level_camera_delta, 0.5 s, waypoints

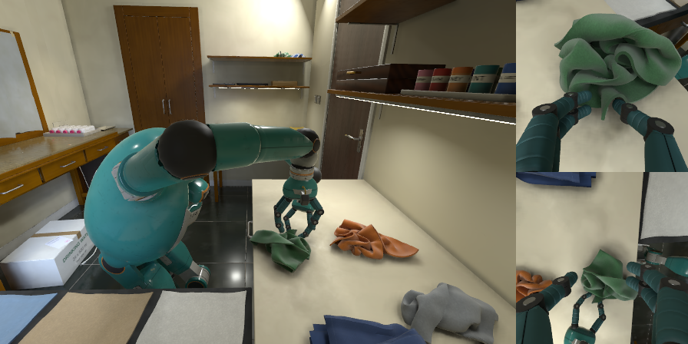R 114 369 557, 0 100 0, -100 0 -3, 69, tips 0 -44 145, 12 43 147, -12 42 147. L 147 522 734, -32 77 -56, -88 -2 48, 29, tips 0 24 146, 12 -22 147, -12 -23 147. Base. Camera 1347, 0 36 93, 100 -1 0

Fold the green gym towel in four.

R500500500500500500501t500500500i500500500m500500500 L500501500500500500490t500495500i500505500m500505500 B500500500
